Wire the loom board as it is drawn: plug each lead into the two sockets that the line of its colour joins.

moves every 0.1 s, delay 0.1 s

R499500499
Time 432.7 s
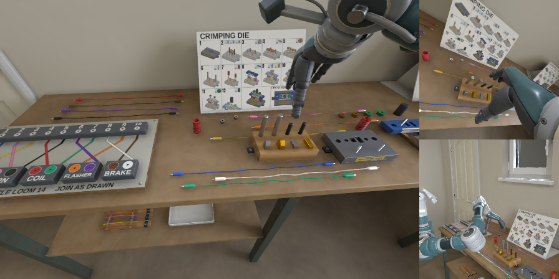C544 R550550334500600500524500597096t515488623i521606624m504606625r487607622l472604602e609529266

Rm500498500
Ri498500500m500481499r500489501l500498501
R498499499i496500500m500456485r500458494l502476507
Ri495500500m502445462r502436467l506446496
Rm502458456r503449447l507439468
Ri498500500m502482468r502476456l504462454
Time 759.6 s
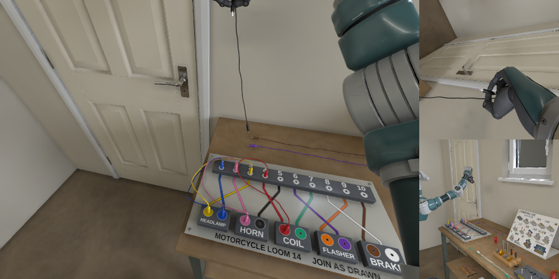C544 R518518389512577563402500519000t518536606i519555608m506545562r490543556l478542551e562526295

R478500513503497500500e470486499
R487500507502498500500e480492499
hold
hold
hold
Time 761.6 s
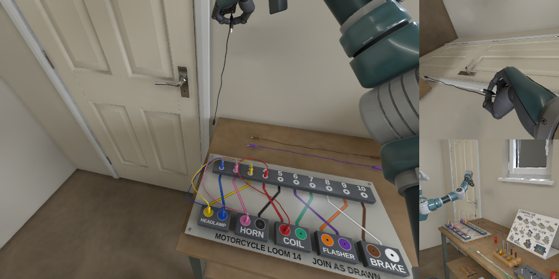C544 R521529387510574566401500515000t518536606i519555608m506545562r490543556l478542551e571531294

R544515468t501508495i501494497e549522480
R545512468t501509495i501493496e546520475
R544514469500499500500t501510494i501491495e543520472
R544518469500498500500t501511494i502490495
R543523470502495499500
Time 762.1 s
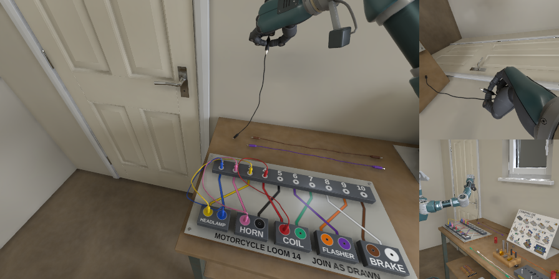C544 R544537372510574567401500515000t519536605i519555608m506545562r490543556l478542551e597542282

R542527472504491499500t501512493i502489494
R540531473505490499500
R538533474506490500500
R537535474506490500500t501510495i501490494
R536537476506490500500t502511494i502490494e521527459
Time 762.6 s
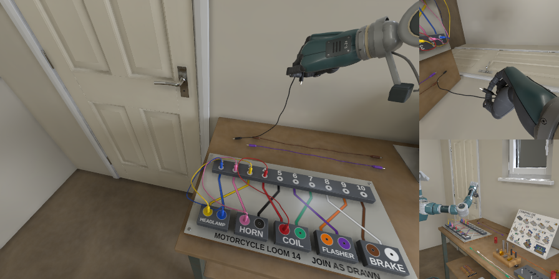C544 R565552358499568574400500499000t518537605i519555608m506545562r490543556l478542551e614558264

R533542478505489500500e517523460
R528546482505489500500t501510495i501491494
R522551486506490500500t500506497i499494496
R514553488506490500500t500505498i499495497
R502553486506489501500
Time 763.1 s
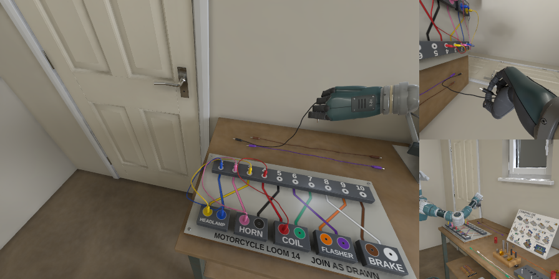C544 R579576349485560579402500481000t518536606i519555608m506545562r490543556l478542551e622571245

R488549481506488501500
R473539475506488501500e501516478
R463529472506489502500
R459526472505490502500
R463527475505491502500
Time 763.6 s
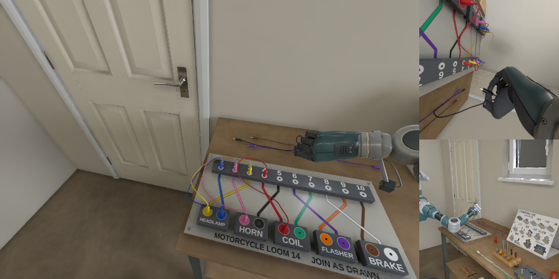C544 R568596337467550580408500462000t518536606i519555609m506545562r490543556l478542551e622581234

R475530484503494501500
R489531493
R497524498
R499515499
R499508499
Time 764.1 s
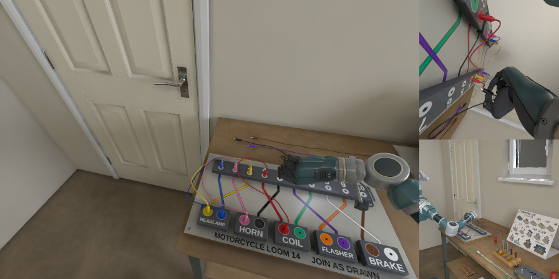C544 R560610332461547579411500455000t518536606i519555609m506545562r490543556l478542551e621588229

R499507499
hold
R499501500
hold
hold
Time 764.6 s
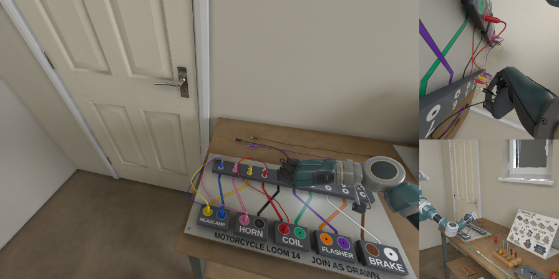C544 R560612332461547579411500455000t518536606i519555609m506545562r490543556l478542551e620590229

R498499499
hold
hold
hold
hold
